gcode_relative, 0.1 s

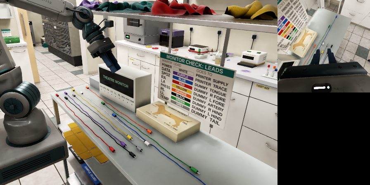R 384 -160 1200, 31 -49 -81, -84 -54 0, 25. Base. Camera -20 -827 1437, 56 72 -40, 79 -61 1

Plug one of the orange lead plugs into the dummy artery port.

G91 G1 X4.6 Y-3.4 Z-6.1 A-0.8 B-0.5 C-3.1 S25.0
